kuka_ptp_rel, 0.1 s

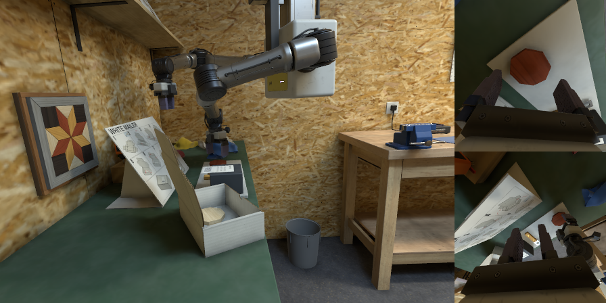R joints 104 33 -108 95 100 -78 102, 552 -150 306, 0 0 -100, -67 -74 0, 30. L joints 79 -9 -117 92 77 -66 -40, 340 -144 74, 0 0 -100, -55 83 0, 94. Torso joints 473. Base. Camera 528 1013 343, -20 -95 -22, -98 21 -6

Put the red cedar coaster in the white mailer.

R: PTP_REL {A1 -0.01, A2 0.02, A3 -0.01, A4 0.06, A5 -0.01, A6 0.02, A7 0.04}
L: PTP_REL {A1 -1.34, A2 -0.24, A3 -0.83, A4 -1.40, A5 -0.87, A6 0.74, A7 -0.71}
